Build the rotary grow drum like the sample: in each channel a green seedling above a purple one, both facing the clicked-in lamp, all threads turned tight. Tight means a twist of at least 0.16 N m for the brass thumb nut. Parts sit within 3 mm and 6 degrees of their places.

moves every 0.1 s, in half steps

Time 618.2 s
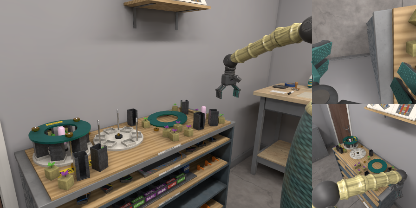C516 R621590588500600500403500474112e669491485

R500500500500500500460
R501496488500492500460
R505490469500480500460
R512482445500466500461
R517476424500450500500
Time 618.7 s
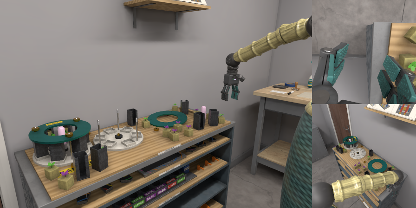C516 R623588579500600500410500456063e674486481

R519472411500440500500
R521470405500436500500
R520470406498438499500
R520472413498440499500e574472457
R515480430498452499500e565482467
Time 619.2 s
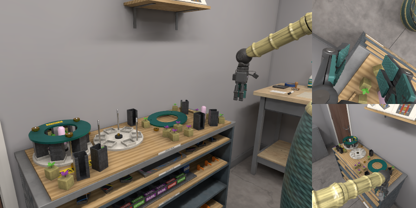C516 R628580555500600501449501414064e693474467

R512486452498468499500
R506492475498482499500
hold
R498500499
hold
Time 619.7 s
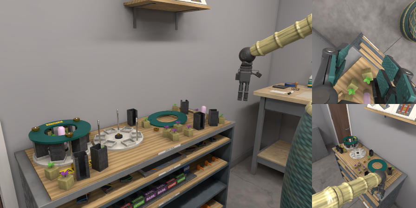C516 R629579550501600501459501409064e699472464

hold
B500500505
B500500516
B501500532
R496500499 B501500547
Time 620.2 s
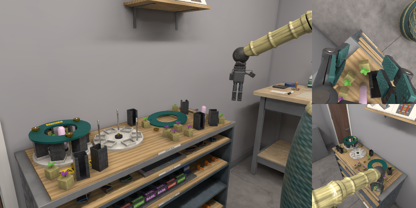C516 R617579550500600501465501406064e694473467

R493500500 B501500558
R494500498500498500500 B501500566
B501500569
B501500569
B501500564
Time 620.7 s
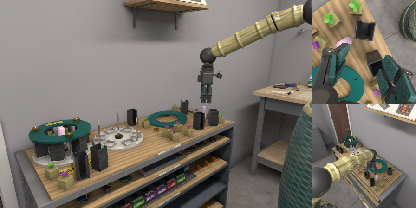C516 R569579539500600501490501401064e665473479

B501500556
B501500543
R504498501 B501500529
B501500513
R506498502500502500500 B508500511
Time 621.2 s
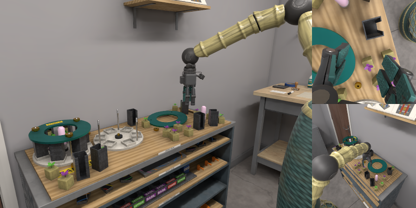C516 R548579531500600501502501400064e648473483

B522500523
R492504501 B536501539
B546502550
B551503554
R500498497 B548502551
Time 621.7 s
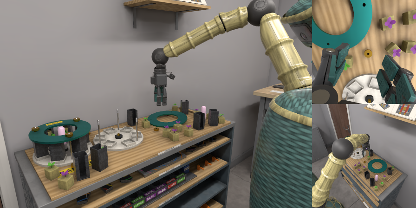C516 R504579530500600501518501402064e615473497

B539502541
B525501527
R505494496 B511500510
R510494500
hold
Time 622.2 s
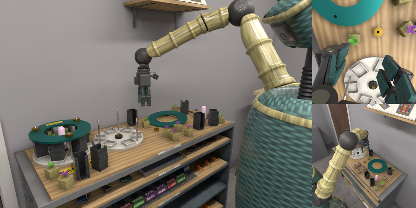C516 R489578528500600501524501403064e596473504

hold
hold
R500498497
hold
hold
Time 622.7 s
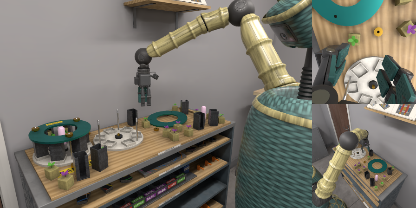C516 R488579528500600501524501403064e596472504

hold
hold
R500486497500496500500
R496476499500490500500
R476486520500478500500
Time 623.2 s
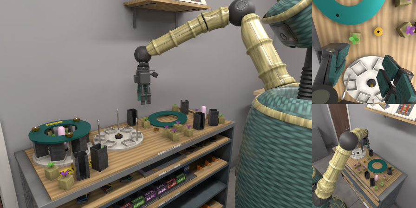C516 R487576528500600501529501404064e597472504

R453508545500466500500
R438528559498462499500
R439536562498466499500
R447536553499474502500
R455536546500482503500
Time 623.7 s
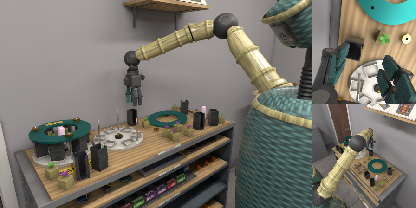C516 R473583543501600499556499417064e584486515

R469532534
R481522521502498501500
R491508509
hold
R500500500
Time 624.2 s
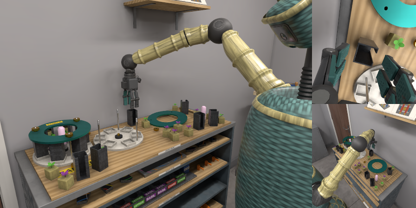C516 R469587548500600500558500418064e579491518

hold
R500502500
R503514500
R507530500500502500500e502508511
R507546500e500514514
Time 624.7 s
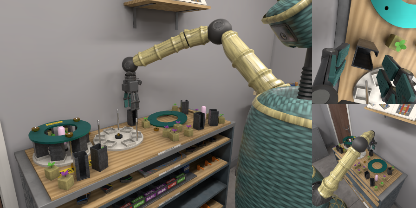C516 R470592548500600500557500418064e579492519

R503550500
R500540500
R498524499
R501512498
hold
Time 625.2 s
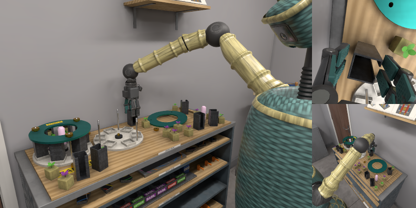C516 R470600548500600500557500418064e578495521

hold
R500500500500502500475
hold
hold
hold
hold
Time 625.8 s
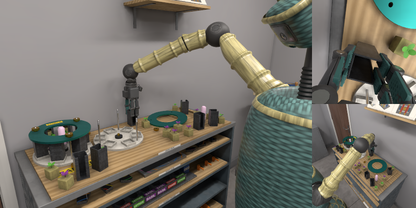C516 R470600548500600500556500417043e578495521

R500498497500500500494
hold
hold
R500500500
R500498500
R500482493500506500500
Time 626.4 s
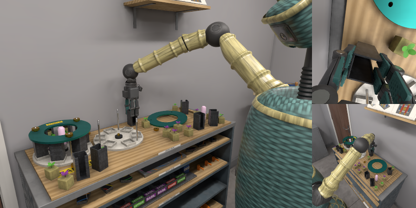C516 R470600548500600500556500417043e577495521

R498466482499516502500
R496458460493536503500
R495460445490554503500
R493468437489564505500
R491474433490566507500e508460457
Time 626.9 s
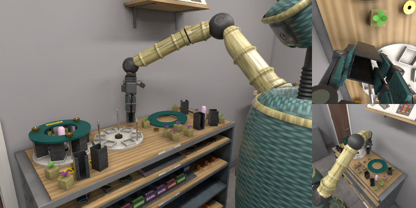C516 R469590535495600494515495401043e579486512

R493482437491564509500e508462457
R494488442493560507500
R496496450493550507500
R494504459495540507500
R496514475497526505500
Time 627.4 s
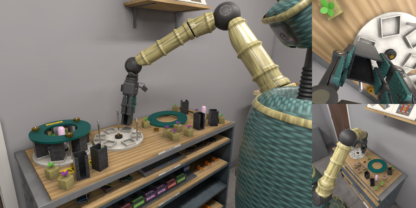C516 R467589521485599493469489406043e580477500

R499520487499514502500
R501516496
hold
hold
hold
hold
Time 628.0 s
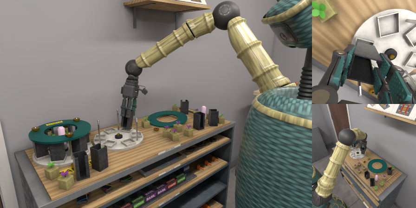C516 R467592520484599493465488407043e579476498

R500504500499500502500
R500506500
R500508500499500502500
R503508500
R509506501
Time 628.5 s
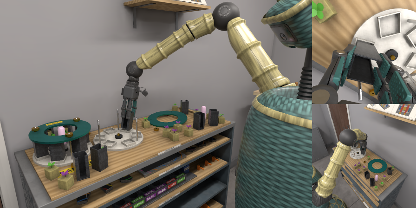C516 R468594521483598492465487407043e579477500

R512502504
R504504501505500493500
R495510497506500485500
R487514494508500479500
R486516492508500479500
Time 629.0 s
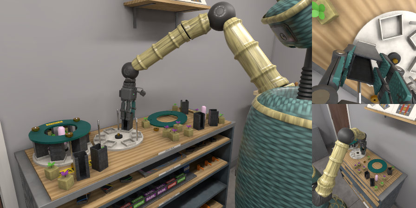C516 R466596520493600497464494407044e573478495

R489512495506500485500
R492508494506500492500
hold
R498500499
hold
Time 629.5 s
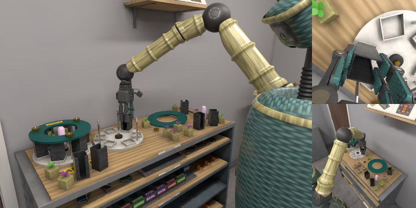C516 R465597520499600500464499407043e566479491

hold
hold
hold
R498498499
hold
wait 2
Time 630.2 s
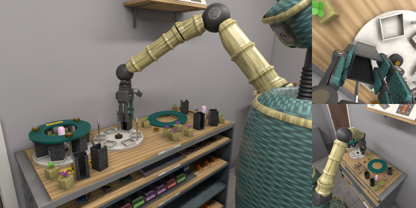C516 R465597519499600500464499407043e566479491

R498500499500500500511
hold
hold
hold
hold
hold
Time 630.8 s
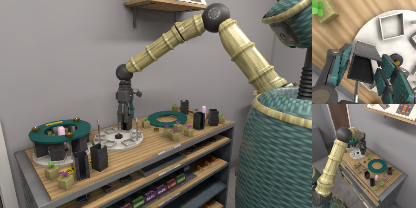C516 R465597519499600500464499407055e566479491

hold
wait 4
R503476500
R504450501
R519434501500506500500
R540434506500512500500
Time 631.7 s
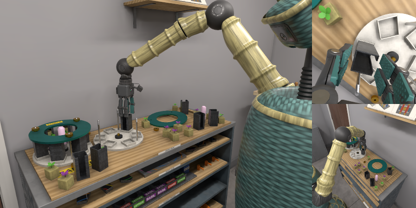C516 R467589520499600500463499407055e570476489

R576454514500520500500e570458491
R609480519500530500500
R623494523500534500500
R623496521500534500509
R621498520498534499500
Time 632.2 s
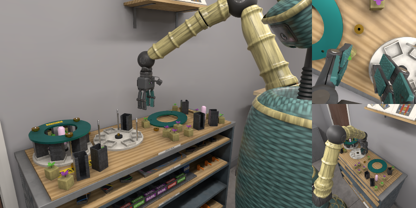C516 R494582525498600500440499420061e592464485

R623498521500534497500
R623500523500534497500
R623500521500536497500
R623498521501536498500e571476472
R617498522501534498500e568480473
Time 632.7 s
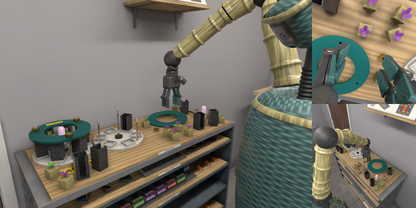C516 R527582531498600500417499444064e613456478

R589498516500524497500
R556500510500516497500
R541502507500512497500e481486450
R541500507501512498500e441484417
R540496506501512498500e435488415
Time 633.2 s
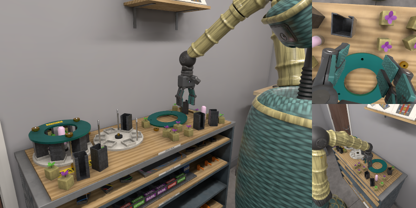C516 R544582534499600499409499458064e615452467

R549496507501514498500e441492424
R580502515500522500500e441496424
R605500521500530500500e450500433
R614500519501532498500e467502452
R612502518500532497500e481502474
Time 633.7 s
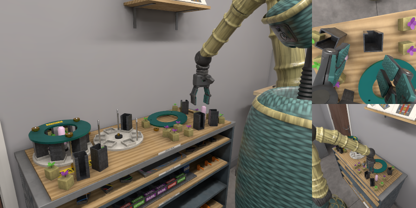C516 R568582539498600500402499480064e603451449

R605508518500530497500e495500494
R590516515500526497500e482504502
R553526508e463510508
R518532503501504498500e466510513
R502522501e480506511
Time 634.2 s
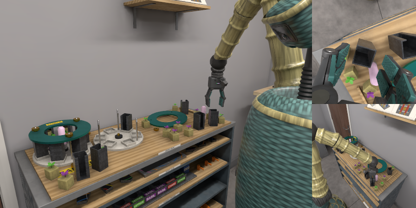C516 R586587542499600500400499498064e599452450

R500506500e492502504
Re497500500
hold
hold
R500502500
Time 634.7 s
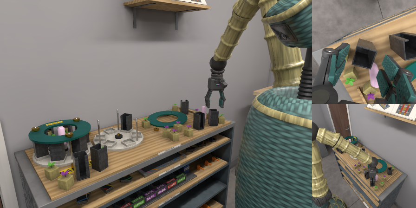C516 R586588542499600500400499498064e598453450

R499514502
R496530502500500497500
R496544502
R497548500500498500500
R501538498
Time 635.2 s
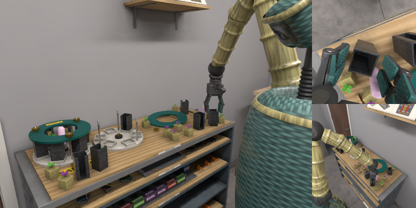C516 R586597543500600500400500497064e595454457

R501524498
R498510499
R498502499
hold
R500500500500500500475
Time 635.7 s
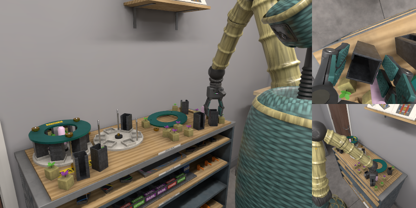C516 R586600543500600500400500497064e595455460

hold
hold
hold
R501498498
hold
R500498500500500500494
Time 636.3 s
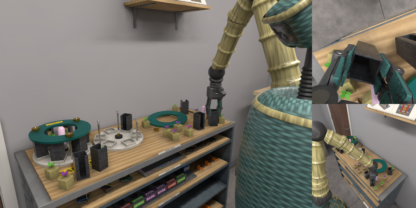C516 R586600543500600500400500497043e595455460

hold
hold
hold
hold
R498478499
R497450498
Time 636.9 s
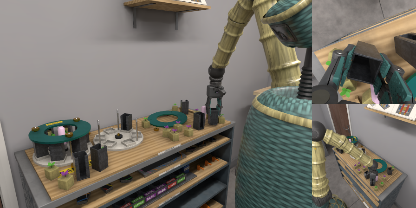C516 R586597543500600500400500497043e595454459

R492418494
R483396490
R462390481498500499500
R442400471497498498500e471504413
R416430463497498498500e451514424
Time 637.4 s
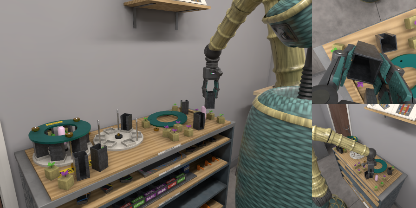C516 R576570538501600500400501496043e594453437

R395462455497498498500e453518442
R390492451497496498500e472512468
R388510450497496498500e491504491
R385518451496498499500e505498513
R384518452496498499500e496500519
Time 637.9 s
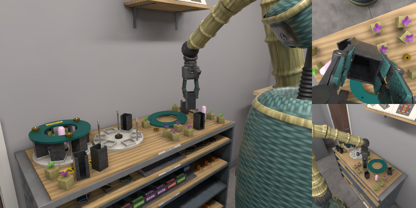C516 R546570524505600497400504494043e587455428

R384518457496496499500e492500531
R381520457496496499500e495500548
R381520460496496499500e489506551
R382518463496498499500e477512550
R379518463497498498500e472514561
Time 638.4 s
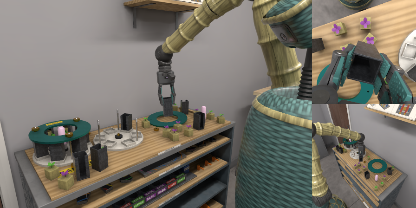C516 R514575513508600494401507491043e582457438

R377518467498496499500e457520553
R377518469497496500500e453524555
R379518470496498499500e446532552
R379518473496498499500e444538558
R375520475497496500500e437544554
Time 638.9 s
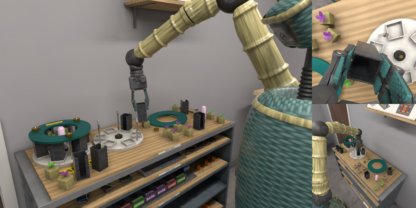C516 R481579505511599492401510488043e568465451

R376518478498496499500e426552538
R377518477497498498500e428556550
R379518480e429560548
R387520486497498500500
R396522485497496500500e434568534
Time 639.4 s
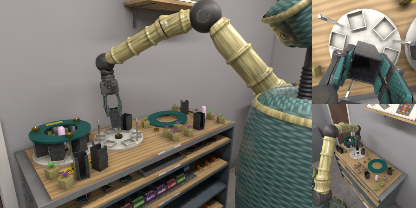C516 R450584499513599491402512485043e548481461

R406522485e443568543
R422526489497498500500e449562530
R437528492e452556515
R459528493
R481528496500500500500
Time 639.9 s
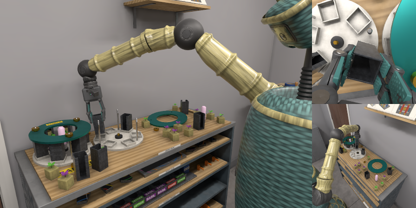C516 R433591496514598490402513483043e535496467

R494516501
hold
R500500500
hold
hold
R503500500502500501500
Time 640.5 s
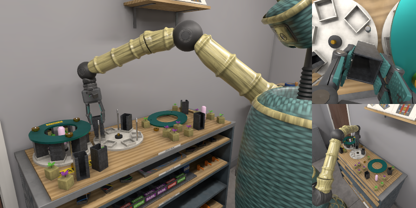C516 R432592497514598490402512483043e534498468

R504500501
R504502501
R502508501
R500510500
R497510500
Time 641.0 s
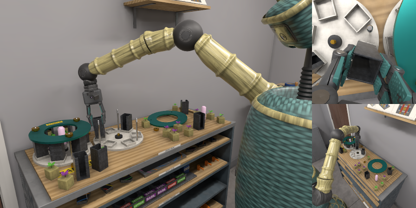C516 R433594497514599490402512483043e534497467

R494506505
R490504507502500501500
R496506502505500506500e509490501
R505510496510500514500e526468499
R510512493513500519500e538454495
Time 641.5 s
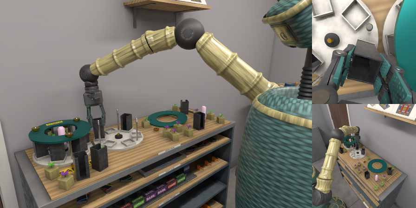C516 R433596497508600495402507484044e535496468

R514512490512500518500e535458488
R511508491509500511500e523470485
R507506493505500506500e514482488
R505502496
R502502497500500500500
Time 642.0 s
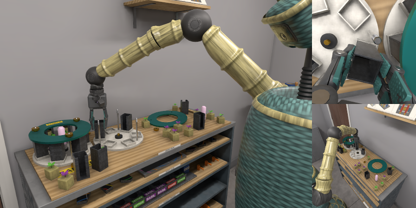C516 R435598496499600501401499484044e541489465

hold
R501500498
R501500498498500499511
hold
hold
hold
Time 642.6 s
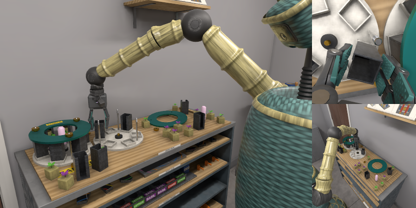C516 R435598495499600501401499484055e541489465

hold
hold
R500476500
R501448496500498500500
R501418481500488500500
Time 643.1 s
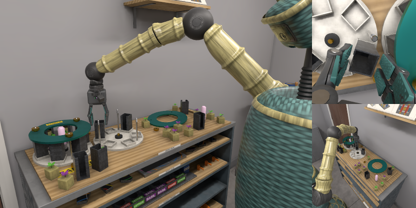C516 R435590495499600501402499482055e542487465

R499404463500474500500
R498424440500454500500
R498458420500440500500
R498486410500434497500
R497500407500432497509
